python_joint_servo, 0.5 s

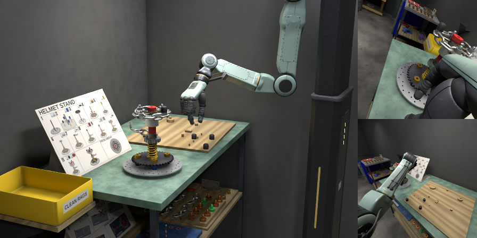R joints -27 -4 115 35 -88 -41, 368 299 165, -13 10 -99, 23 97 6, 18, tips 19 31 149, 20 82 150, 8 53 90, -13 49 79. Torso joints 837. Camera -607 2163 763, 48 -84 -27, -87 -49 0
arm.servo_j([-0.465, -0.063, 2.005, 0.609, -1.533, -0.717])
arm.gripper.move(0.018)
arm.move_thumb(0.019, 0.031, 0.149)
arm.move_index(0.020, 0.082, 0.150)
arm.move_middle(0.008, 0.053, 0.090)
arm.move_ring(-0.013, 0.049, 0.079)
torso.move(0.837)

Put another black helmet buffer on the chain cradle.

arm.servo_j([-0.254, -0.132, 1.821, 0.687, -1.514, -1.057])
arm.gripper.move(0.017)
arm.move_thumb(0.020, 0.031, 0.149)
arm.move_middle(0.008, 0.052, 0.090)
